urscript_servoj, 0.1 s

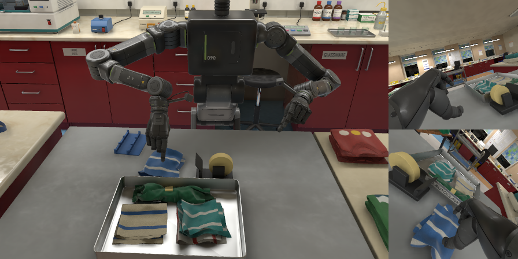R joints 74 54 -84 114 43 -69 66, 499 -211 869, 0 0 -100, 100 1 0, 43, tips 15 7 124, 15 87 125, 6 43 75, -10 40 66, -21 39 60. L joints 5 52 -14 127 21 -23 54, 481 194 966, 57 -53 -63, -74 0 -67, 37, tips 15 -11 124, 15 -83 125, 7 -43 74, -10 -40 66, -21 -39 59. Torso joints 275. Base. Camera 1451 -80 1520, -86 -2 -51, -2 100 0
servoj([1.2973, 0.9410, -1.4586, 1.9814, 0.7484, -1.2063, 1.1589]) # right
rq_move(140) # right
set_thumb([0.015, 0.007, 0.124]) # right
set_index([0.015, 0.087, 0.125]) # right
set_middle([0.006, 0.043, 0.075]) # right
set_ring([-0.010, 0.040, 0.066]) # right
set_little([-0.021, 0.039, 0.060]) # right
servoj([0.0954, 0.9058, -0.2430, 2.2139, 0.3616, -0.4099, 0.9489]) # left
rq_move(156) # left
set_thumb([0.015, -0.011, 0.124]) # left
set_index([0.015, -0.083, 0.125]) # left
set_middle([0.007, -0.043, 0.074]) # left
set_ring([-0.010, -0.040, 0.066]) # left
set_little([-0.021, -0.039, 0.059]) # left
set_torso([0.275])
set_base([0.000, 0.000, 0.0000])

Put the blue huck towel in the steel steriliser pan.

servoj([1.2843, 0.9436, -1.5010, 1.9854, 0.7060, -1.1754, 1.1962]) # right
rq_move(169) # right
set_thumb([0.015, 0.014, 0.124]) # right
set_index([0.015, 0.081, 0.125]) # right
servoj([0.0978, 0.9080, -0.2409, 2.2178, 0.3635, -0.4139, 0.9506]) # left
set_ring([-0.010, -0.039, 0.065]) # left
set_little([-0.021, -0.039, 0.060]) # left
set_torso([0.274])
